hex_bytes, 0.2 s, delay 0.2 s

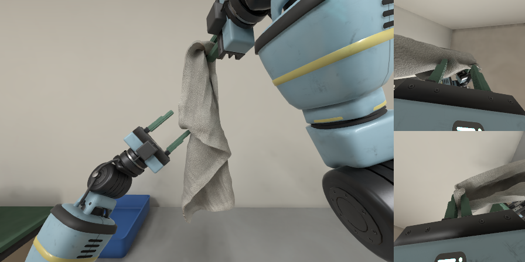R 34 -149 384, -33 21 92, 7 98 -19, 8. L -50 23 396, 74 -63 23, -64 -76 -3, 56. Base. Head 0 6. Camera 584, 0 10 100, 100 0 0

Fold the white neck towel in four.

800800800800800800F5C8008008008008008007DF800800800800800
